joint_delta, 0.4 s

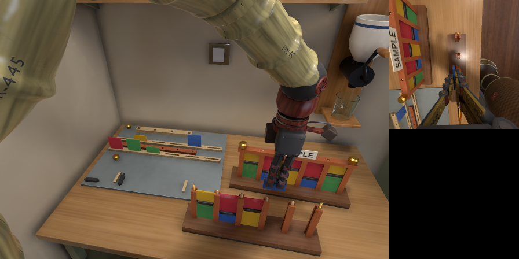R joints 10 7 29 91 1 52 -130, 574 -94 1029, 0 1 -100, -87 -49 -1, 4. Torso joints 217. Base. Camera 119 -228 1490, 61 55 -57, 66 -75 -2

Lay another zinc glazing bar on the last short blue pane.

R524505504500491493481496 B500500500
